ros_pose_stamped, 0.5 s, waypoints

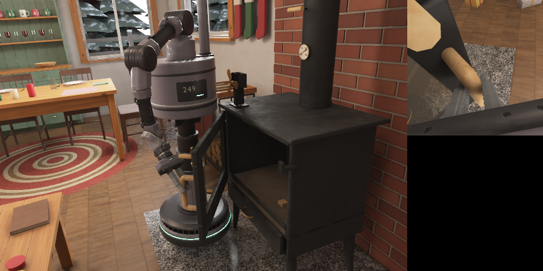R 424 -148 654, 64 29 -71, 42 -91 1, 22. Camera 1407 -395 1249, -89 31 -35, 35 93 -7
pose: {position: {x: 0.4240, y: -0.1483, z: 0.6537}, orientation: {x: -0.902, y: -0.200, z: -0.374, w: 0.080}}
gripper: {position: 0.0220}

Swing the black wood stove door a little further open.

pose: {position: {x: 0.3441, y: -0.2215, z: 0.6549}, orientation: {x: -0.918, y: -0.113, z: -0.376, w: 0.045}}
gripper: {position: 0.0169}
